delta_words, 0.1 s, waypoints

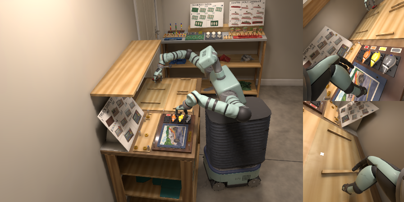R -41 1010 1941, 4 100 0, -83 4 -56, 29, tips 13 11 105, 13 68 105, 6 37 62. L 97 975 1343, 0 100 0, 85 0 -53, 41, tips 13 -2 104, 12 -76 105, 5 -37 62. Base. Camera 1085, -5 53 85, 100 10 0

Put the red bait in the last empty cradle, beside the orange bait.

R left 20 down 10 away 90 ccw 12 tipleft 1t500500500i500499500m500500499 L near 1 tipaway 0 open 1t500501500i500500500m500500499 B500499501
